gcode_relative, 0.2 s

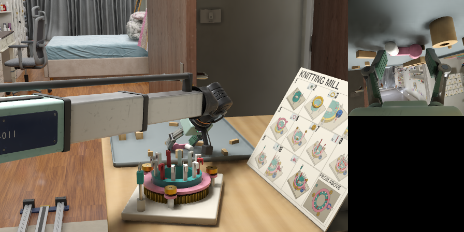R 944 217 27, 18 69 -70, -94 33 9, 68. Base. Camera -162 -746 479, 72 65 -24, 66 -75 -1

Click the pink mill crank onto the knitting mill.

G91 G1 X0.1 Y0.0 Z-0.7 A0.0 B0.0 C0.0 S27.6
